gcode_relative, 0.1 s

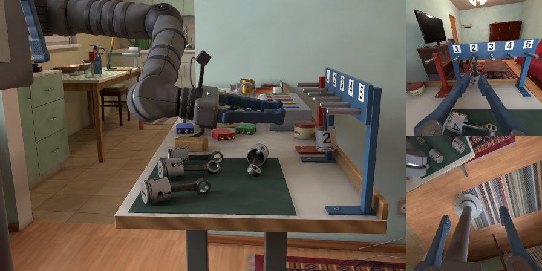R 400 -115 1125, 0 0 -100, 19 -98 0, 124. L 755 203 1004, 87 49 -12, 45 -86 -23, 21. Camera 1047 -579 1165, -49 84 -24, 86 50 -2

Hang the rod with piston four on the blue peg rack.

T2 G91 G1 X-9.2 Y-5.7 Z1.5 A2.5 B6.4 C-0.6 S21.0
